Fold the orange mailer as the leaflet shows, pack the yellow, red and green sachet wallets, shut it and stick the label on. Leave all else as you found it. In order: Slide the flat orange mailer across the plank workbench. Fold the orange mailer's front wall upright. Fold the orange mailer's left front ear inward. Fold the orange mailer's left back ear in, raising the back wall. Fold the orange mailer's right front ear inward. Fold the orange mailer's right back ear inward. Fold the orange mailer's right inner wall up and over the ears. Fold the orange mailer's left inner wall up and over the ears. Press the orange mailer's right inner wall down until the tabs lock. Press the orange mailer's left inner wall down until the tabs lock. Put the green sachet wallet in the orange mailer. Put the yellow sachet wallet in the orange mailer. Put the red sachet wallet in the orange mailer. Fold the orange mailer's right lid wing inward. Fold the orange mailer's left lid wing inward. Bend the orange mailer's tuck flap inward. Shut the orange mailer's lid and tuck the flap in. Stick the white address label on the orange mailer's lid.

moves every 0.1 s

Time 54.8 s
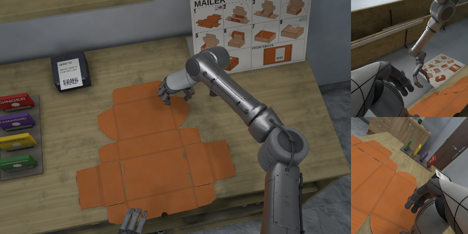C565 R495803404499600500401499488045t514520634i525581635m506582635r489583631e562738334 L470805301521559578485581443046t514480634i525418635m506418635r489418631e378798208

L507502493
hold
R500499499500500500500
R500499499
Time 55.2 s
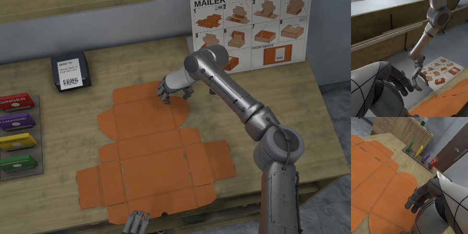C565 R495803405499600501401499487045t514520634i525581635m506582635r489583631e559738335 L471805301522558579484582445046t514480634i525418635m506418635r489418631e378798208

hold
hold
hold
R501499498
L501500499
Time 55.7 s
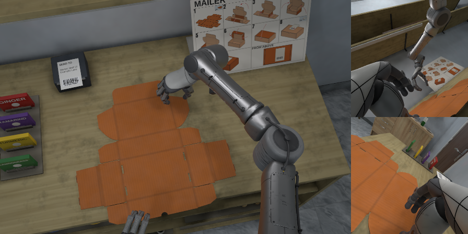C565 R495803405499600501401499487045t514520634i525581635m506582635r489583631e559738335 L471805301522558579484582445046t514480634i525418635m506418635r489418631e378798208

hold
hold
hold
R502519501 L502520504t500497500i500502500m500503500r500503500
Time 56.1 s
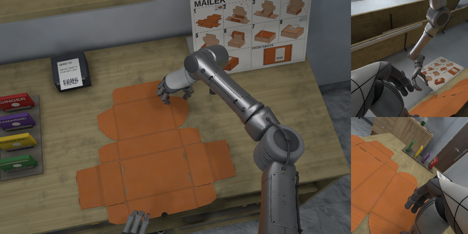C565 R495803405499600501401499487045t514520634i525581635m506582635r489583631e559738335 L471806301522557579484582445045t514480634i525418635m506418635r489418631e378798208

R503538504500499500500 L504540510t500496500m500501500
R503544504 L504543515500499500500t501485498i499507500m500503500
R502535503501499499500 L501534517t500499500i500501500
R502525500 L499520518t500495499i500503500m500503500
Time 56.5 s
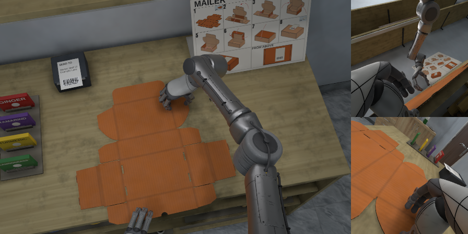C565 R497820407499600500401499485045t514520634i525581635m506582635r489583631e548744334 L472822308521557579485582445034t515472633i525423635m506422635r489421631e381800213

R501515499 L497507518t499507501i500498500m500500501
R500507498 L497500511t499504501
Ri499501501 Lm500499500
hold
